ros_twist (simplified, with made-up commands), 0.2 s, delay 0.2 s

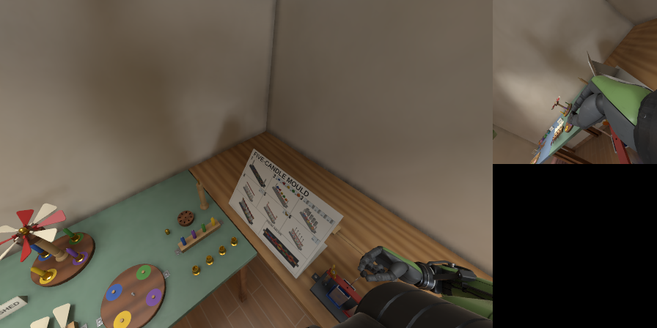R 180 -386 1023, -4 100 4, 100 4 -2, 1, tips 15 36 125, 16 60 126, 6 44 67, -10 38 59. Base. Camera 126 -31 1582, 67 -27 -69, -37 -93 0

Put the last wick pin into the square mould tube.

twist: {linear: {x: 0.002, y: -0.002, z: -0.045}, angular: {x: 0.00, y: 0.00, z: 0.00}}
gripper: {position: 0.000}
thumb: {thumb_x: 0.000, thumb_y: 0.000, thumb_z: 0.000}
index: {index_x: 0.000, index_y: 0.000, index_z: 0.000}
middle: {middle_x: 0.000, middle_y: 0.000, middle_z: 0.000}
ring: {ring_x: 0.000, ring_y: 0.000, ring_z: 0.000}
cmd_vel: {linear: {x: 0.000, y: 0.000}, angular: {z: 0.00}}
